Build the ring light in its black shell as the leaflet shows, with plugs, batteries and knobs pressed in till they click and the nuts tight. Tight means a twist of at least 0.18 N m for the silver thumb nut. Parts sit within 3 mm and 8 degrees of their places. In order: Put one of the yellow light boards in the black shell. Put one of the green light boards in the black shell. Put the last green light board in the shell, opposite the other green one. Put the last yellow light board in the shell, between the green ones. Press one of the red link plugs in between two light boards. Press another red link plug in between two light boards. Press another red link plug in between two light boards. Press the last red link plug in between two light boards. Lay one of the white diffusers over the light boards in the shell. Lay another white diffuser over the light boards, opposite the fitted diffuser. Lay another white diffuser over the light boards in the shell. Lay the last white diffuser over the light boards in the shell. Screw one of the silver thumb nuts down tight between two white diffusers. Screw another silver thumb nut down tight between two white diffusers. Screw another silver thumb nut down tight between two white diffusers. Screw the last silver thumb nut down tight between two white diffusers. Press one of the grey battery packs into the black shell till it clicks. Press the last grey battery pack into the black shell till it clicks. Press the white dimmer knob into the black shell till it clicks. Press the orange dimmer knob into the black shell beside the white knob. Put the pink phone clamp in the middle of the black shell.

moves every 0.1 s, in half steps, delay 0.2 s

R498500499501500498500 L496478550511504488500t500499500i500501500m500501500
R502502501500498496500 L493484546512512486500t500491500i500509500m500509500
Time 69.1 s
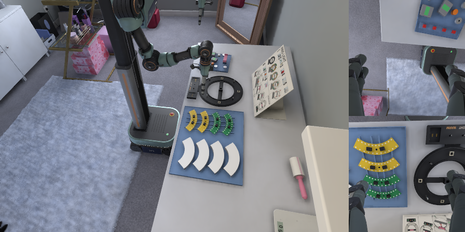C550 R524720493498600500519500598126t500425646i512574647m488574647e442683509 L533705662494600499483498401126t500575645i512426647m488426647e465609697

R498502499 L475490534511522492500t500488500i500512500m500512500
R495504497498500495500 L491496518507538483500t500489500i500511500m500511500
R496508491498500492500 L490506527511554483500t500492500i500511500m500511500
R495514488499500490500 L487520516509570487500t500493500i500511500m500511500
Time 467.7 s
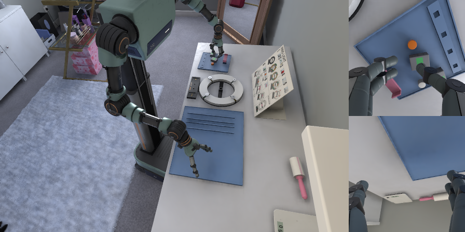C550 R513743376549583474547500588126t500425646i512574647m488574647e414683427 L559754613500600500427500569030t500524645i512477647m488477647e504638610

L496524512
L498514499
hold
L496498498
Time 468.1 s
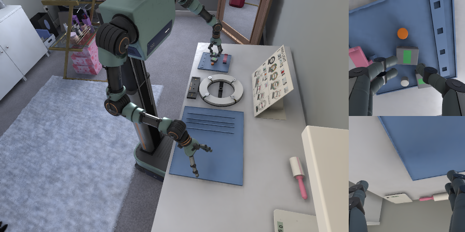C550 R513743376549583474547500588126t500425646i512574647m488574647e414683427 L559759619500600500419500559030t500524645i512477647m488477647e503644608

hold
hold
hold
L499496497
L497496496
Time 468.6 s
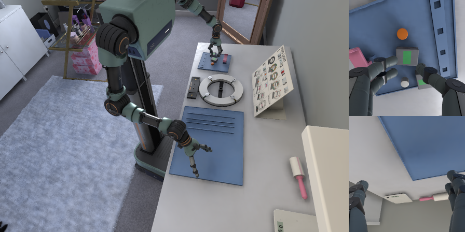C550 R513743376549583474547500588126t500425646i512574647m488574647e414683427 L558759618500600500420500559030t500524645i512477647m488477647e503644608

hold
hold
L500506500500498500500t500502500i500498500m500498500
L497516501t500510500i500490500m500490500
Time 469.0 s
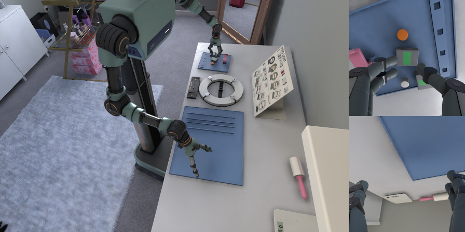C550 R513743376549583474547500588126t500425646i512574647m488574647e414683427 L558758618500600500420500559030t500524645i512477647m488477647e503644608

L496526498t500514500i500486500m500486500
L498532499t500511500
L498532499
L498526499
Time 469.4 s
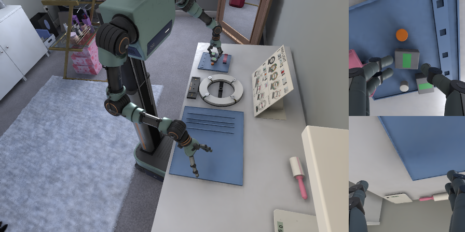C550 R513743376549583474547500588126t500425646i512574647m488574647e414683427 L558764618500600500419500559053t500536646i512466647m488466647e503650604

L498518499
L498510499
L496504498
hold
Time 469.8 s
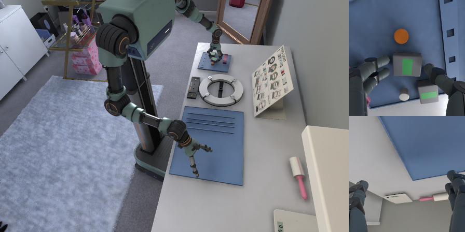C550 R513743376549583474547500588126t500425646i512574647m488574647e414683427 L558769618500600500419500559057t500538646i512463647m488463647e504655600

hold
Lt500496500i500504500m500504500
Lt500495500i500505500m500505500
Lt500495500i500505500m500505500
Lt500495500i500505500m500505500
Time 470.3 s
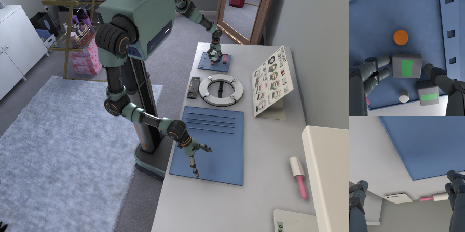C550 R513743376549583474547500588126t500425646i512574647m488574647e414683427 L558769618500600500419500559052t500535646i512466647m488466647e504656599

Lt500495500i500505500m500505500
Lt500495500i500506500m500505500
Lt500497499i500503499m500502499
Lt500490497i500507498m500507498
Lt500483495i500512497m500512497
Lt500482495i500514497m500513497
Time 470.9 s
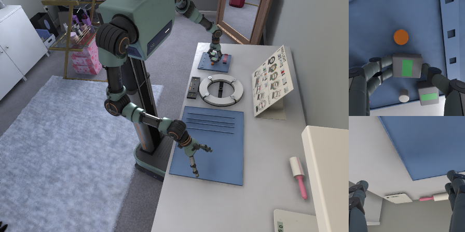C550 R513743376549583474547500588126t500425646i512574647m488574647e414683427 L558769618500600500419500559045t500532646i512470647m488470647e504656599

L498496499t500482495m500514497
L500488500i500515496
L500478500
L497460501
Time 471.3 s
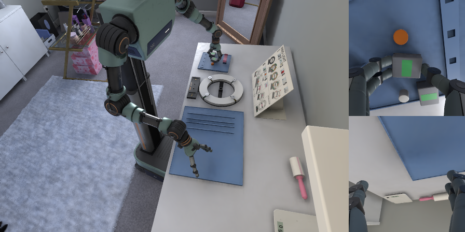C550 R513743376549583474547500588126t500425646i512574647m488574647e414683427 L558769618500600500419500559042t500530645i512470647m488470646e504655600

L497440496
L496424482501506498500
L492420459500512500500
L481448422499522502500
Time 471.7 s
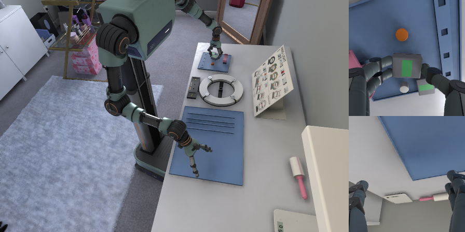C550 R513743376549583474547500588126t500425646i512574647m488574647e414683427 L558761618500600500419500559042t500530645i512470647m488470646e503647606

L475480391497528501500
L471494380497526501500
L469496385500518500500
L464498385500508500500
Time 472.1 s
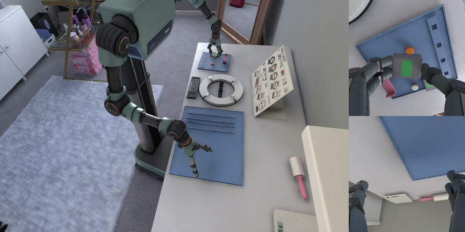C550 R513743376549583474547500588126t500425646i512574647m488574647e414683427 L555751600500600500431500572042t500530645i512470647m488470646e505631613

L458498384498498499500
L452498386498488499500
L451498389500480500500
L447498387499472502500
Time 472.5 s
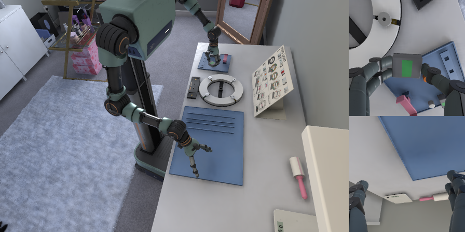C550 R513743376549583474547500588126t500425646i512574647m488574647e414683427 L548751578500600500434500575042t500530645i512470646m488470646e498639611

L444498393499466502500
L439498394500458500500
L435500397500452500500
L443498412500454500500
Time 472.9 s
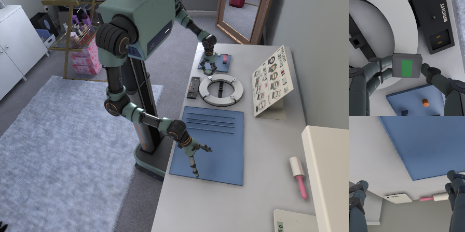C550 R513743376549583474547500588126t500425646i512574647m488574647e414683427 L535751552500600500418500557042t500530645i512470646m488470646e476662595

L449498430500460500500
L463500451500470500500
L476500469500480500500
L488500484500490500500
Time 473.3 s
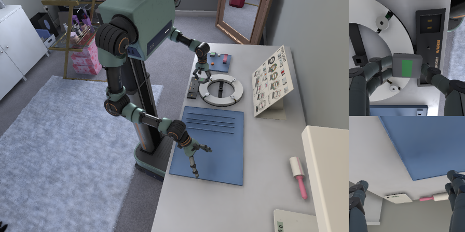C550 R512743376549583474547500588126t500425646i512574647m488574647e414683427 L524750535500600500405500531042t500530645i512470646m488470646e462671579

hold
hold
L499498502
B499499500
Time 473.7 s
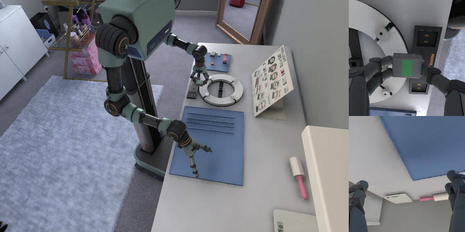C550 R512743376549583474547500588126t500425646i512574647m488574647e414683427 L521751531500600500402500522042t500530645i512470646m488470646e456672572

B494492500
B486480499
B480471499
B479470499
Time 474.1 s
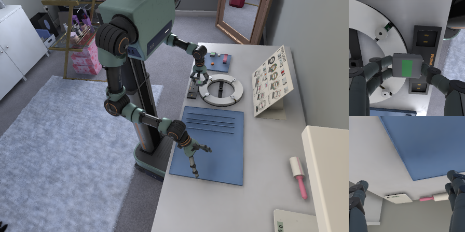C550 R512743376548584474547500588126t500425646i512574647m488574647e413683426 L521751531500600500403500522042t500530645i512470646m488470646e455672571

B485479499
hold
hold
hold
